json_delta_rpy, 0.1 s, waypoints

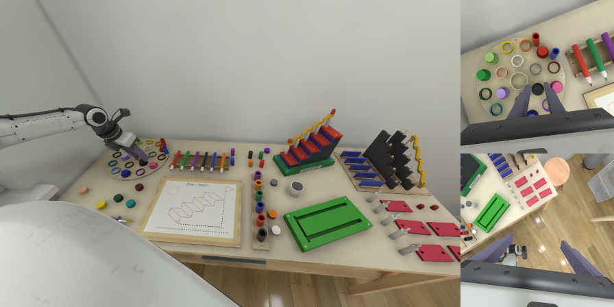R 328 -419 1107, 17 -4 -98, -26 -97 0, 128. L 382 624 796, 29 6 -96, 20 -98 0, 37. Base. Head 29 43. Camera 142 39 1277, 64 35 -68, 48 -88 0

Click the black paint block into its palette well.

{"right": {"position": {"x": 0.0, "y": 0.7, "z": -0.1}, "rotation": {"roll": 0.1, "pitch": 0.4, "yaw": 0.6}}, "left": {"position": {"x": 2.2, "y": 0.6, "z": 1.4}, "rotation": {"roll": -0.4, "pitch": -0.1, "yaw": 0.1}}, "head": {"pan": -0.1, "tilt": 0.0}}
